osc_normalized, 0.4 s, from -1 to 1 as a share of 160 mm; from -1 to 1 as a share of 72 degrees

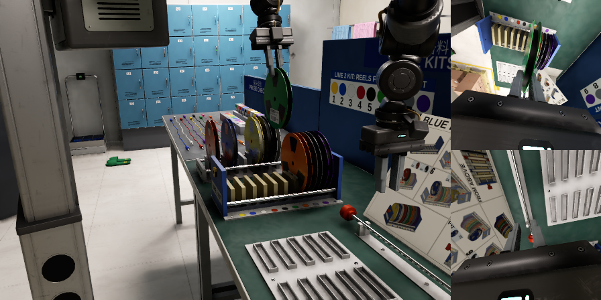R 488 -395 142, 1 0 -100, -97 24 0, 22. L 499 -3 346, -8 -33 -94, 97 -23 0, 14. Base. Camera -99 -819 413, 45 85 -28, 88 -47 -3

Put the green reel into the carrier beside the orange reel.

[0.000, 0.000, 0.000, 0.000, 0.000, 0.000, 0.60, -0.074, -0.283, -0.499, 0.000, 0.000, 0.000, 0.81, 0.000, 0.000, 0.000]
